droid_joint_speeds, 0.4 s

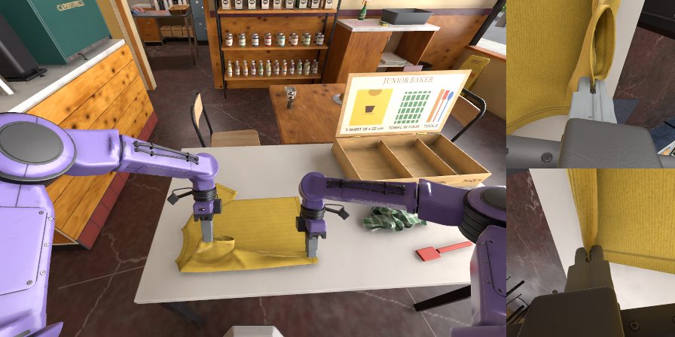R joints 94 42 63 102 -33 -104 -8, 368 -179 40, -54 -3 -84, 84 5 -54, 4. L joints 122 15 31 95 0 -85 -31, 397 135 84, -56 -3 -83, -82 -5 56, 3. Torso joints 696. Base. Head 0 46. Camera 131 0 654, 70 0 -72, 0 -100 0

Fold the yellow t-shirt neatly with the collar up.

[-0.06, -0.13, -0.03, -0.25, 0.20, -0.13, -0.08, 1.00, -0.37, -0.12, 0.00, -0.53, 0.14, -0.26, -0.08, 0.99, 0.000, 0.000, 0.000, 0.000, 0.00, 0.00]
